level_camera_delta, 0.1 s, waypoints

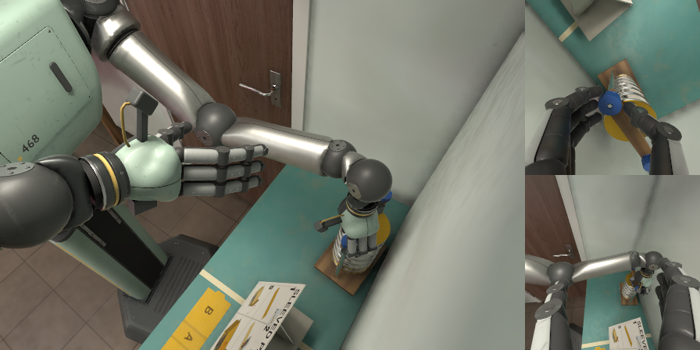R -88 341 297, 62 45 65, 76 -12 -64, 126, tips 0 -75 145, 23 74 147, 0 74 147, -23 74 147. L 161 708 316, 1 100 -2, -25 2 97, 36, tips 0 25 145, 23 -23 147, 0 -29 147, -23 -23 147. Base. Camera 988, -5 81 58, 100 6 0

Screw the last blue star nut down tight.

R500500500500500500500 L499499500501522499479t500481493i500511497m500513497r500510497 B500500500
